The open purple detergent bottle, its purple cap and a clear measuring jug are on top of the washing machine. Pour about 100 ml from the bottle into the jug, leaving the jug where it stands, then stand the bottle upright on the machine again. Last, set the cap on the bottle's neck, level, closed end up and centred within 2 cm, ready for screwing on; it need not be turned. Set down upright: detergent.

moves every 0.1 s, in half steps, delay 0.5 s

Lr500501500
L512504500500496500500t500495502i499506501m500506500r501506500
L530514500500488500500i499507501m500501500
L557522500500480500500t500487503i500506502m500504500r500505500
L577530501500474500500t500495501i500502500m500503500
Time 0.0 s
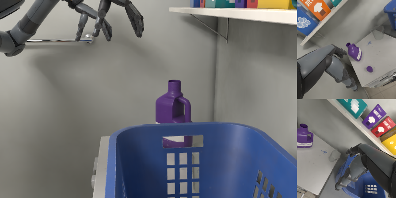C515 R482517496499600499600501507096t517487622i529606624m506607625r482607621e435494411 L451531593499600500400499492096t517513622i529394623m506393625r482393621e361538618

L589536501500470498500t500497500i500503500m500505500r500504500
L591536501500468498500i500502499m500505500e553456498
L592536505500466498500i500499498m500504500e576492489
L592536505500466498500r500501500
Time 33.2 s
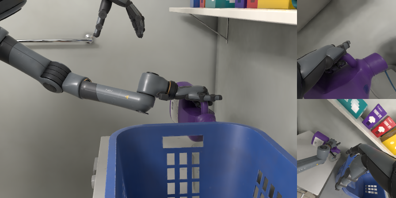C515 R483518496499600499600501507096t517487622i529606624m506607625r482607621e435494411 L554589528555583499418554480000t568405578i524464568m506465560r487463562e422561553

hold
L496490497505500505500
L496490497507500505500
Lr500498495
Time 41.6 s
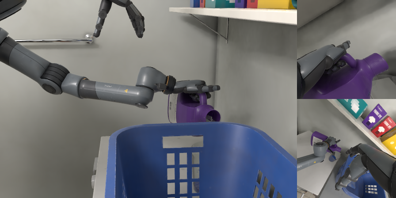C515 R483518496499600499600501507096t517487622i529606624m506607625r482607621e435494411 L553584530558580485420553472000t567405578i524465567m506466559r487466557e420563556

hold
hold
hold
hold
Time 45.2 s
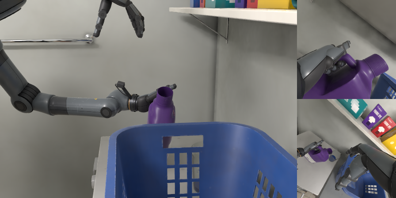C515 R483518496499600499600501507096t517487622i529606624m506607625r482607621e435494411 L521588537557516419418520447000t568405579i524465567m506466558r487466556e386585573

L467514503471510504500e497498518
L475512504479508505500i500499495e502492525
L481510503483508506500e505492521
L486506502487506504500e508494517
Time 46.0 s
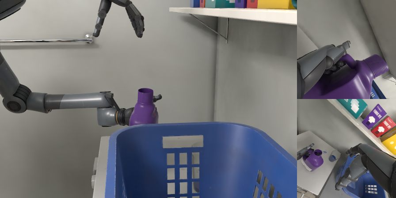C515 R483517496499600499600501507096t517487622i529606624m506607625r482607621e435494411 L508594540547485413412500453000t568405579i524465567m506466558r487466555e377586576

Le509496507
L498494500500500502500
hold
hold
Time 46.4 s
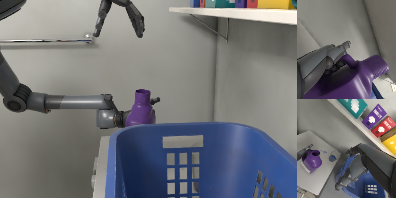C515 R483517496499600499600501507096t517487622i529606624m506607625r482607621e435494411 L507595540545481413411497455000t568405579i524466567m506466558r487466555e377586577

hold
L498496498497500504500
hold
hold
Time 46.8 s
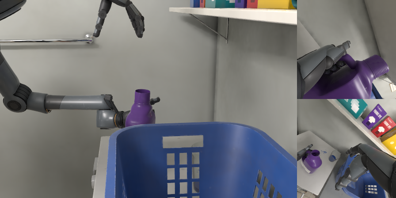C515 R483518496499600499600501507096t517487622i529606624m506607625r482607621e435494411 L507595540545480413411497455000t568405579i524466567m506466558r487466555e377586577

hold
hold
hold
hold
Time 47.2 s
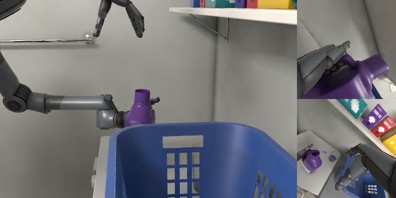C515 R483518496499600499600501507096t517487622i529606624m506607625r482607621e435494411 L507595540545480413411497455000t568405579i524466567m506466557r487466554e377586577

hold
hold
hold
hold
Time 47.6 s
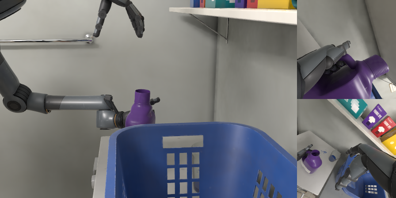C515 R483517496499600499600501507096t517487622i529606624m506607625r482607621e435494411 L507595540545480413411497455000t568405579i524466567m506466557r487466554e377586577

hold
hold
hold
hold
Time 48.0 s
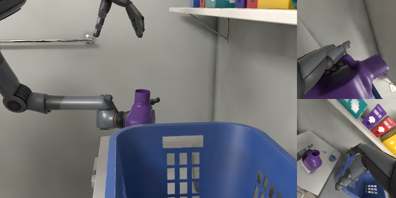C515 R483518496499600499600501507096t517487622i529606624m506607625r482607621e435494411 L507595540545480413411497455000t568405579i524466567m506466557r487466554e377586577

hold
hold
hold
L496502501498500500500
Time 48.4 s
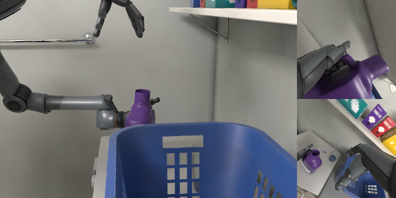C515 R483517496499600499600501507096t517487622i529606624m506607625r482607621e435494411 L507595540545480413411497455000t568405579i524466567m506466557r487466554e377586577

L491510505496500499500
L489516504496500499500
L489516504496500497500
L492512503496500497500
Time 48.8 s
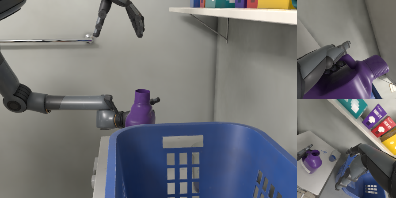C515 R483518496499600499600501507096t517487622i529606624m506607625r482607621e435494411 L507595540545480413411497455000t568405579i524466567m506466557r487466554e377586577

L493508503496500499500
hold
L496504499
hold
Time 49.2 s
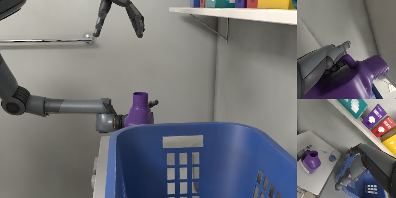C515 R483517496499600499600501507096t517487622i529606624m506607625r482607621e435494411 L505598541544476413411498455000t568405579i524466567m506466557r487466554e377588572

hold
hold
hold
hold
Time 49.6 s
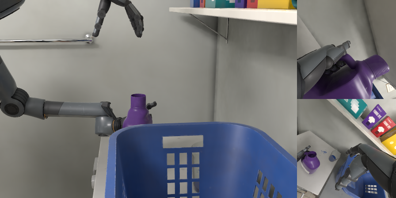C515 R482517496500600499600500507096t517487622i529606624m506607625r482607621e435494411 L504599541544475414411499455000t568405579i524466567m506466557r487466554e377589571

L502504502
L502508502500500498500i500499494m500497495r500498496
L497508504504502501500i500496499m500495502r500496502
L493510505509502505500i501492504m500491509r499492508
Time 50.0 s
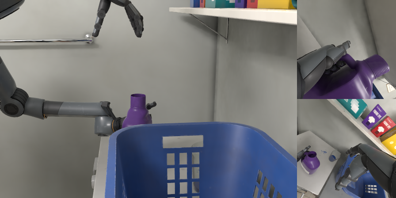C515 R482517496500600499600500507096t517487622i529606624m506607625r482607621e435494411 L504599541544475414411499455000t568405579i524466567m506466557r487466554e376589571

L491510507513500508500i501482515m500480527r499483525
L489510504513498508500i501483511m500480523r499486517
L489508504513500508500i501482509m500478521r499481519
L490506503513500508500i501489500m500488506r499490507
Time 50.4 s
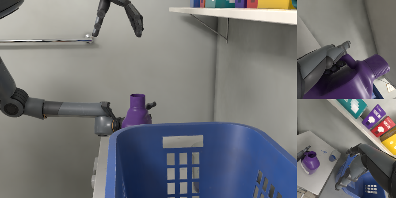C515 R482517496500600499600500507096t517487622i529606624m506607625r482607621e435494411 L504599541543476413410499455000t568405578i524466567m506467557r487467555e376588571

L490506503513500508500i501484508m500484511r499485514
L490506501513500508500i501488506m500495507r499489509
L494504501509500505500i501481514m500490515r498479516
Li503468514m500483517r498480514
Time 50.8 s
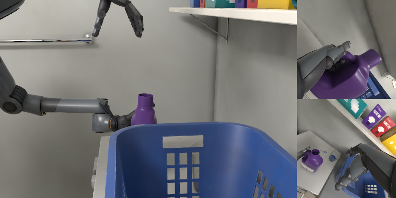C515 R482517496500600499600501507096t517487622i529606624m506607625r482607621e435494411 L501601541544487411411499455000t567405579i525448582m506446584r486450579e373586578

Li501483511r499488510
Li500495505m500486507r500496505
Li499507502m500494502
hold
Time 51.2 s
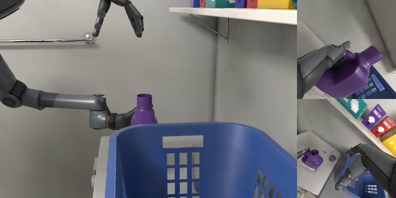C515 R482517496499600499600501507096t517487622i529606624m506607625r482607621e435494411 L499602542545497411411498455000t567405579i526432592m506434596r485433594e371583585

L503500508502500500500
L506500517504500499500
L506502529504500499500
L500502538504500499500
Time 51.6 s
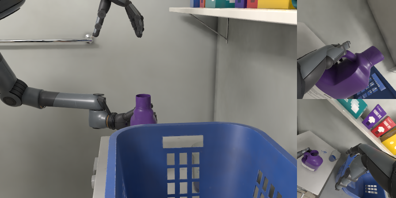C515 R482517496499600499600501507096t517487622i529606624m506607625r482607621e435494412 L499602542545497411411498455000t567405579i527417604m506416611r484421605e371583586

L492498551
L485498560e487486522
L480492570e484484528
L477490575502502500500e480484525
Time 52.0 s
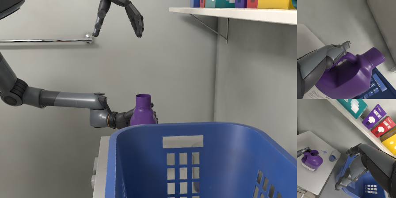C515 R482517496499600499600501507096t517487622i529606624m506607625r482607621e435494411 L500603545545499411411499455000t567405579i527419605m506415611r484421606e372582586

L475496573512506502500e483478532
L476500565522510501500
L479508547532512503500
L482512526538514502500
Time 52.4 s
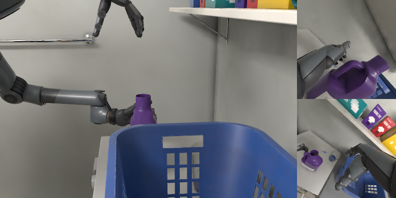C515 R482517496499600499600501507096t517487622i529606624m506607625r482607621e435494411 L498602558545500411411500455000t567405579i527419605m506415611r484421606e369580590

L484514514542516502500
L486516512542518502500
L486516512542518502500
L486516510542516502500e507456533
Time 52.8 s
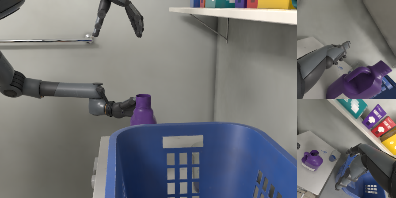C515 R482517496499600499600501507096t517487622i529606624m506607625r482607621e435494411 L492603572539514409408505461000t567405579i527419605m506415611r484421606e366574598

L486516510542516502500e508452531
L484516512542518502500
L484516512542518502500
L484518510542516502500
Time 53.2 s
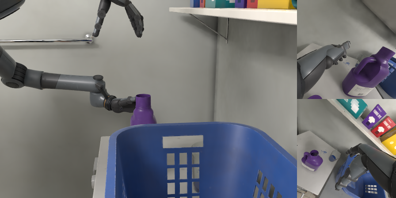C515 R482517496499600499600501507096t517487622i529606624m506607625r482607621e435494411 L489607575527543414404514476000t567405579i527419605m506415611r484421606e367567604

L486516510542516502500
L487516508542516502500
L485518508540516502500
L485518508540516502500
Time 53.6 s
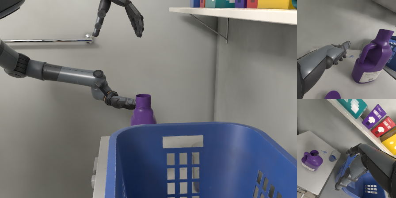C515 R482517496500600499600501507096t517487622i529606624m506607625r482607621e435494411 L485612578516568429402517494000t567405579i527419605m506415611r484421606e369557610

L487516508538514502500
L487514506534514501500
L489514504532514503500
L489514506530512502500
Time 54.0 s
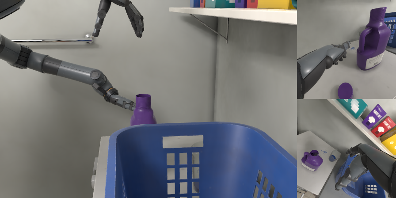C515 R482517496499600499600501507096t517487622i529606624m506607625r482607621e435494411 L482616581508587451402515511000t567405579i527419605m506415611r484421606e371549614

L489514504528510500500
L489514504526510500500
L492510503522508501500
L493508503518508501500
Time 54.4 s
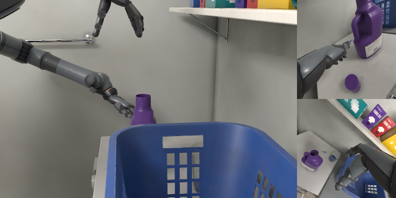C515 R482517496499600499600501507096t517487622i529606624m506607625r482607621e435494411 L479620583502597476404508525000t567405579i527419605m506415611r484421606e372545615

L496506501512506502500
hold
L500500500500500500500
hold
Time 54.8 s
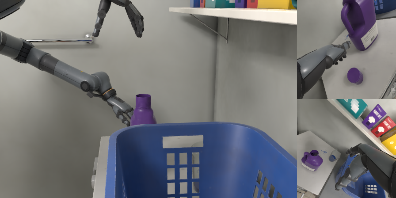C515 R482517496499600499600501507096t517487622i529606624m506607625r482607621e435494411 L476623585500600495406502533000t567405579i527419605m506415611r484421606e372545615

hold
Lt506507505i500498505m500499501
Lt512532521i500491515m500496505r500498504
Lt499563538i501482518m500489510r499489511
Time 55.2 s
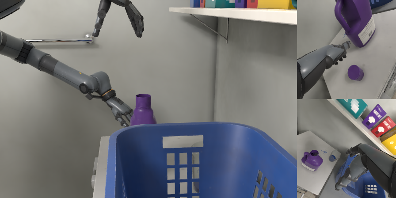C515 R482517496499600499600501507096t517487622i529606624m506607625r482607621e435494411 L476624585500600500407500536000t567405579i527419605m506415611r484421606e372545615

Lt464585539i502480512m500483511r499481514
Lt441578523i501489504m500483508r498477510
Lt450548507r499486504
Lt473524497i500498499
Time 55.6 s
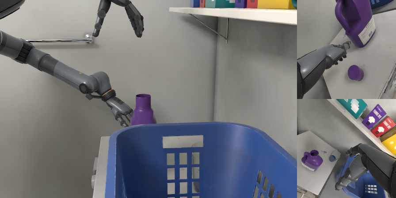C515 R482517496499600499600501507096t517487622i529606624m506607625r482607621e435494411 L476624585500600500407500535000t573414586i527415612m506414613r484420607e372545615

Lt490509497r500497500
hold
L500502500t498498500i499505501m500502500r500504500
L497514504t499492502i499509502m500508500e502500500
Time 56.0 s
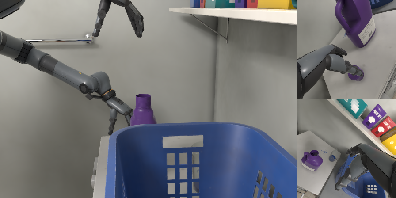C515 R482517496499600499600501507096t517487622i529606624m506607625r482607621e435494411 L476624585500600500407500535092t527504625i529397624m506394624r482396621e372545615

L493530505i499506502m500501500r501508500
L493542507t500488502i500506501m500501500r501506500
L495548503t500497500i500502500m500504500
L497546504m500505500
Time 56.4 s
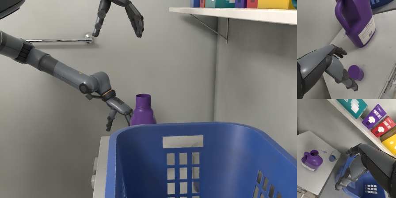C515 R482517496499600499600501507096t517487622i529606624m506607625r482607621e435494411 L476624585500600500406500535096t517512622i529395623m506393625r482394621e372545615

L500540502500500498500m500505500
L500532500t500497500i500502500m500501500
L498524498t500501500i500500499m500502500
L500512500t500501500i500499500
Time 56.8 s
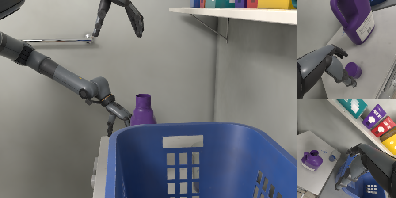C515 R482517496499600499600501507096t517487622i529606624m506607625r482607621e435494411 L475632586499600500406500535083t517501624i528404625m506397625r483403621e373548614

Li500499500
hold
Lt500498500i500503500m500502500r500503500
Lt500495500i500505500m500505500r501506500
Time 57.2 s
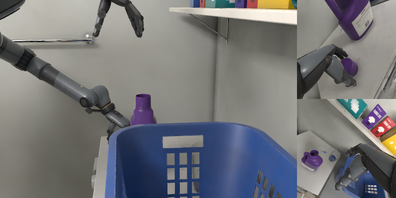C515 R482517496499600499600501507096t517487622i529606624m506607625r482607621e435494411 L475639586500600500406500535081t517501624i528405625m506402625r483403621e373553612

Li500505500m500505500
Lt500496500i500505500m500505500r501506500
Lt500496500i500505500m500505500r501506500
Lt500496500i500505500m500505500r501506500
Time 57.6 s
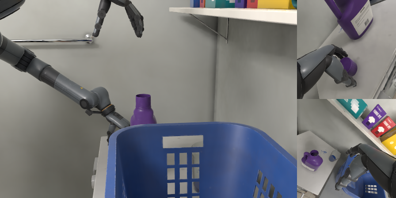C515 R482517496499600499600501507096t517487622i529606624m506607625r482607621e435494411 L475640586500600500406500535083t516503624i528404625m506403625r483404621e373553612

Lt500496500i500505500m500505500r501505500
Lt500496500i500505500m500505500r500505500
Lt500496500i500505500m500505500r500505500
Lt500496500i500505500m500505500r500505500
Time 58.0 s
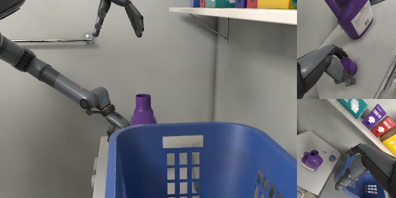C515 R482517496499600499600501507096t517487622i529606624m506607625r482607621e435494411 L475640587500600500406500535071t517497624i527411625m506410625r484412621e373553612

Lt500496500i500505500m500505500r500505500
Lt500496500i500505500m500505500r500505500
Lt500501500i500501500m500505500r500505500
Lt500501500i500499500m500505500r500505500
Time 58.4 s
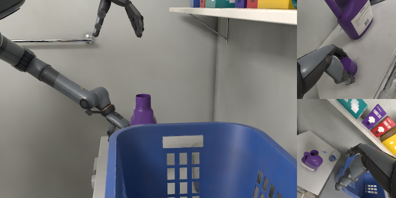C515 R482517496499600499600501507096t517487622i529606624m506607625r482607621e435494411 L475640587500600500406500535060t517493624i527417625m506416625r484418621e373553612

Lt500494500i500502500m500501500r500502500
Lt501486499i500506499m500501499
Lt501481498i499509499m500502499
Lm500504499
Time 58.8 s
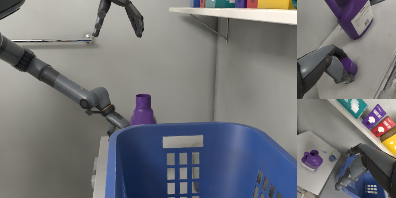C515 R482517496499600499600501507096t517487622i529606624m506607625r482607621e435494411 L475640587500600500406500535053t517491624i526421625m506421625r485424621e373553612

Lt501484498i499511499m500507499r500502500
hold
hold
hold
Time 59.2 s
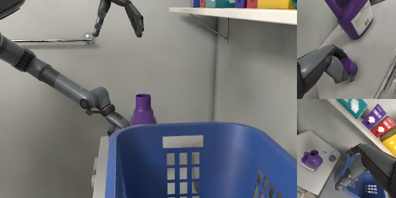C515 R482517496499600499600501507096t517487622i529606624m506607625r482607621e435494411 L475640587500600500406500535051t517488624i526421625m506421625r485426621e373553612

hold
L502502500
hold
hold
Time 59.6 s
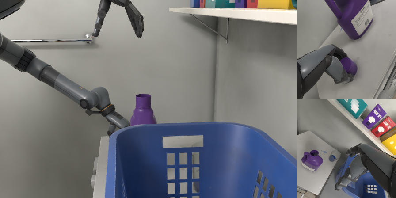C515 R482517496499600499600501507096t517487622i529606624m506607625r482607621e435494411 L475640587500600500406500535050t516488623i526421625m506421625r485428621e373553612

hold
L500476502
L500450500
L502420498
